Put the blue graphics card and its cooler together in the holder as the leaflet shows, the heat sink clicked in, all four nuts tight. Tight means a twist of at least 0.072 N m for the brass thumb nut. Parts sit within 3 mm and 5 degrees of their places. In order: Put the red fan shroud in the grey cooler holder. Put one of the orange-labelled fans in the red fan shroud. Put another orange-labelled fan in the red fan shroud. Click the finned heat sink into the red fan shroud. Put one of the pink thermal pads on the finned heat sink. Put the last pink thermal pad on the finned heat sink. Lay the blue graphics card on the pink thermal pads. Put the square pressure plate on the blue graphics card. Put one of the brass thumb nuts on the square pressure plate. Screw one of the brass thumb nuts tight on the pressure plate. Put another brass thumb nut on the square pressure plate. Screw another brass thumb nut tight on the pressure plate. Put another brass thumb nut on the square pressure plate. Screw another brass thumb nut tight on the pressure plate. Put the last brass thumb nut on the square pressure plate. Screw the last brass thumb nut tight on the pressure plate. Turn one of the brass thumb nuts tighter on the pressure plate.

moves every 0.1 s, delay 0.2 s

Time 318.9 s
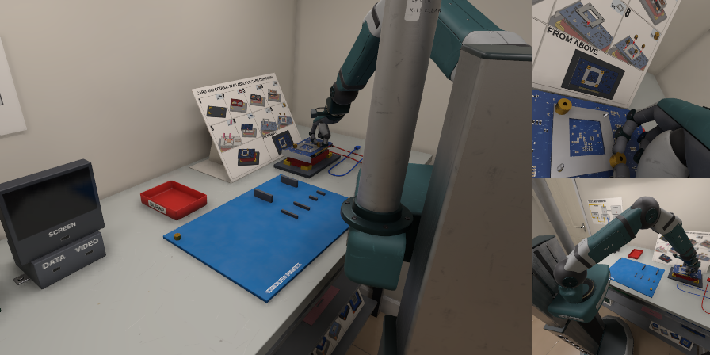C526 R548604530500600500479500598000t513535607i524557609m506544570e572494437

R499500500
Rt503500500i499500500
Rt502499500i499503500
Rt502497500i499505500
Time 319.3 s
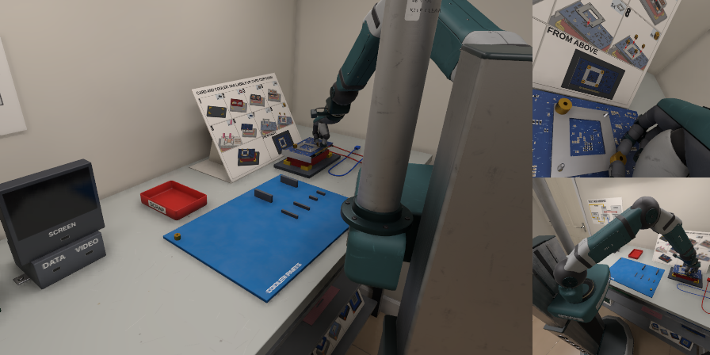C526 R548604530500600500479500598002t519534606i519558609m506544570e572494437

Rt500498499
R501500500t495499500i504502500
Rt490501500i509498500
Rt488502500i510496499
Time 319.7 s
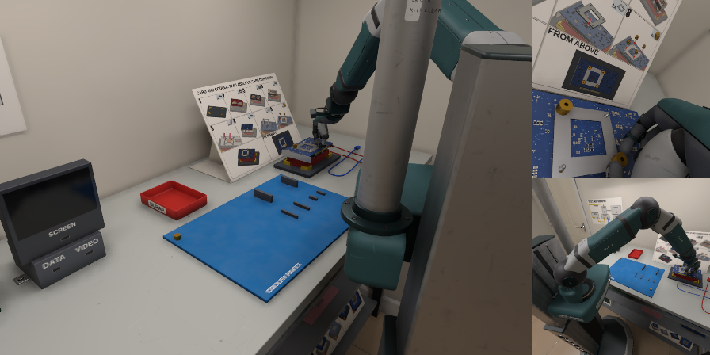C526 R548604530500600500479500598007t520532606i518562609m506544570e572494437

R501500500t492503500i506495499
Rt498504500i501494499
Rt504507499i497493499
Rt505507498i495493498
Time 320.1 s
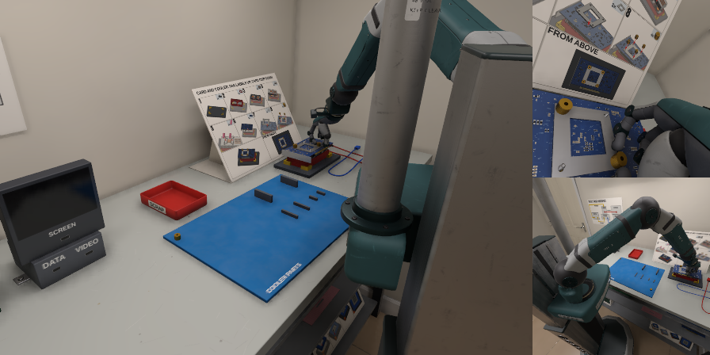C526 R548604530500600500479500598003t509533606i528559608m506544570e572494437

Rt505504499i496495498
hold
Rt506503498i497495497
Ri496496497
